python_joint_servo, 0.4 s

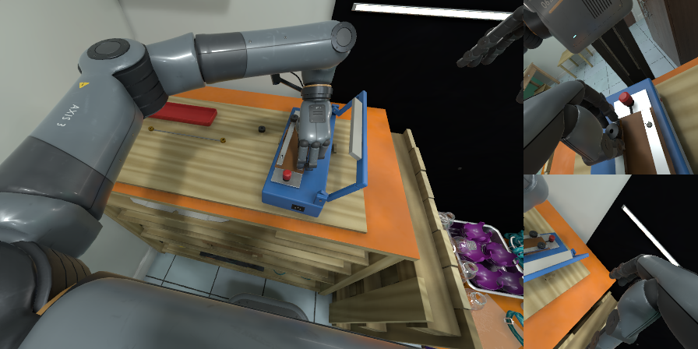R joints 47 92 -10 118 96 -84 28, 522 -302 320, 0 0 -100, 97 26 0, 96, tips 17 -13 122, 29 106 123, 6 107 125, -18 107 121. L joints 91 35 -73 84 133 -98 -98, 472 -20 111, 0 -1 -100, 98 20 0, 27, tips 17 -25 123, 25 -69 125, 6 -69 124, -13 -40 66. Torso joints 595. Base. Camera 123 15 482, 59 12 -80, 19 -98 0
right.servo_j([0.812, 1.611, -0.171, 2.053, 1.669, -1.468, 0.485])
right.gripper.move(0.096)
right.move_thumb(0.017, -0.013, 0.122)
right.move_index(0.029, 0.106, 0.123)
right.move_middle(0.006, 0.107, 0.125)
right.move_ring(-0.018, 0.107, 0.121)
left.servo_j([1.584, 0.608, -1.267, 1.469, 2.315, -1.705, -1.708])
left.gripper.move(0.027)
left.move_thumb(0.017, -0.025, 0.123)
left.move_index(0.025, -0.069, 0.125)
left.move_middle(0.006, -0.069, 0.124)
left.move_ring(-0.013, -0.040, 0.066)
torso.move(0.595)
base.move(0.000, 0.000, 0.000)

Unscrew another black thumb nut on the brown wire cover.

right.servo_j([0.813, 1.610, -0.171, 2.053, 1.669, -1.469, 0.485])
right.move_index(0.029, 0.106, 0.124)
left.servo_j([1.587, 0.607, -1.269, 1.468, 2.313, -1.705, -1.706])
left.gripper.move(0.018)
left.move_thumb(0.017, -0.029, 0.123)
left.move_index(0.024, -0.063, 0.124)
left.move_middle(0.006, -0.064, 0.124)
